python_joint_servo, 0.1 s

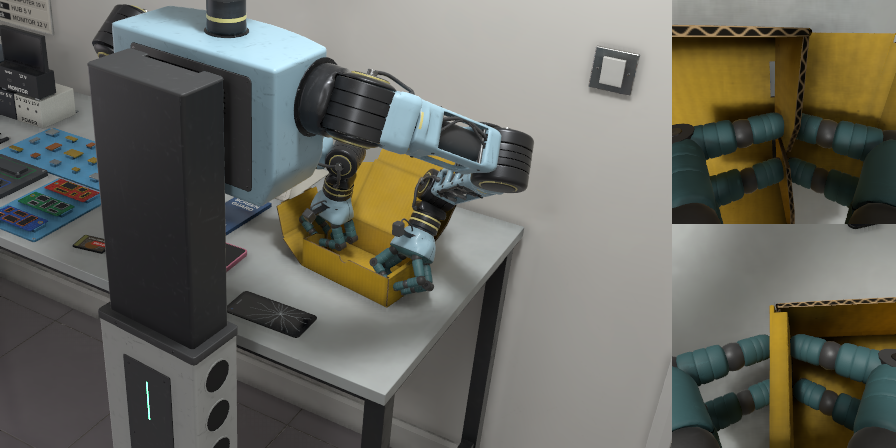R joints 63 38 -107 83 -77 82 139, 293 -197 20, -65 2 -76, 10 99 -7, 7, tips 19 -13 110, 19 10 110, -19 14 109, -19 -10 109. L joints 40 9 -79 86 -144 98 158, 360 9 22, 3 20 -98, 9 98 20, 0, tips 19 7 107, 19 -6 106, -19 -6 106, -19 7 106. Torso joints 792. Base. Camera -971 -872 986, 73 47 -50, 56 -83 5
right.servo_j([1.103, 0.666, -1.871, 1.446, -1.352, 1.438, 2.434])
right.gripper.move(0.007)
right.move_thumb(0.019, -0.013, 0.110)
right.move_index(0.019, 0.010, 0.110)
right.move_middle(-0.019, 0.014, 0.109)
right.move_ring(-0.019, -0.010, 0.109)
left.servo_j([0.699, 0.153, -1.382, 1.499, -2.510, 1.706, 2.754])
left.gripper.move(0.000)
left.move_thumb(0.019, 0.007, 0.107)
left.move_index(0.019, -0.006, 0.106)
left.move_middle(-0.019, -0.006, 0.106)
left.move_ring(-0.019, 0.007, 0.106)
torso.move(0.792)
base.move(0.000, 0.000, 0.000)

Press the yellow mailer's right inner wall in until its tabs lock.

right.servo_j([1.076, 0.623, -1.875, 1.364, -1.335, 1.451, 2.390])
right.gripper.move(0.000)
right.move_thumb(0.019, -0.008, 0.108)
right.move_index(0.019, 0.006, 0.107)
right.move_middle(-0.019, 0.007, 0.106)
right.move_ring(-0.019, -0.006, 0.106)
left.servo_j([0.697, 0.143, -1.390, 1.470, -2.512, 1.699, 2.748])
left.move_thumb(0.019, -0.001, 0.102)
left.move_index(0.019, 0.006, 0.097)
left.move_middle(-0.019, 0.005, 0.097)
left.move_ring(-0.019, -0.006, 0.097)
torso.move(0.791)
